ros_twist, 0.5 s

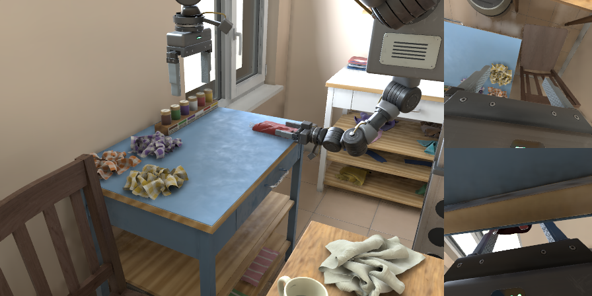R 481 -212 794, 100 -5 0, 5 100 -3, 84. L 468 426 1137, 0 0 -100, 0 100 0, 110. Base. Camera -41 1144 1385, 46 -78 -43, -86 -51 -1

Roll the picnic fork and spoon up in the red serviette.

right_twist: {linear: {x: 0.002, y: 0.000, z: -0.022}, angular: {x: 0.00, y: 0.00, z: 0.00}}
right_gripper: {position: 0.084}
left_twist: {linear: {x: 0.000, y: 0.000, z: 0.000}, angular: {x: 0.00, y: 0.00, z: 0.00}}
left_gripper: {position: 0.110}
cmd_vel: {linear: {x: 0.000, y: 0.000}, angular: {z: 0.000}}
